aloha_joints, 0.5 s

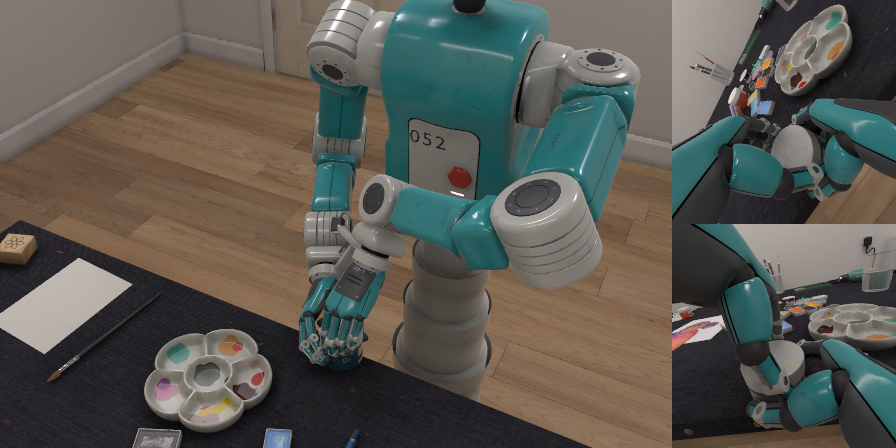R joints -22 17 -19 123 8 -20 69, 281 -35 20, 38 82 -42, 92 -40 3, 47, tips 13 4 82, 15 61 83, 4 61 83, -7 28 36, -14 27 34. L joints 92 10 -116 123 -145 85 -64, 279 -35 41, 1 0 -100, -99 16 -1, 44, tips 27 -7 81, 10 -63 82, -2 -59 82, -9 -54 80, -18 -56 72. Torso joints 293. Camera 805 246 661, -69 -38 -61, -48 88 -1
[1.603, 0.170, -2.021, 2.140, -2.524, 1.490, -1.119, 0.69, 0.027, -0.007, 0.081, 0.010, -0.063, 0.082, -0.002, -0.059, 0.082, -0.009, -0.054, 0.080, -0.018, -0.056, 0.072, -0.378, 0.298, -0.333, 2.155, 0.144, -0.346, 1.210, 0.74, 0.013, 0.004, 0.082, 0.015, 0.061, 0.083, 0.004, 0.061, 0.083, -0.007, 0.028, 0.036, -0.014, 0.027, 0.034, 0.293]

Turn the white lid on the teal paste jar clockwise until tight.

[1.668, 0.205, -1.948, 2.230, -2.455, 1.566, -1.083, 1.00, 0.010, 0.014, 0.078, 0.013, -0.069, 0.082, 0.002, -0.070, 0.082, -0.008, -0.071, 0.080, -0.018, -0.068, 0.067, -0.443, 0.406, -0.271, 2.257, 0.207, -0.353, 1.242, 1.00, 0.010, -0.013, 0.079, 0.015, 0.069, 0.083, 0.004, 0.071, 0.083, -0.007, 0.027, 0.042, -0.014, 0.025, 0.038, 0.294]
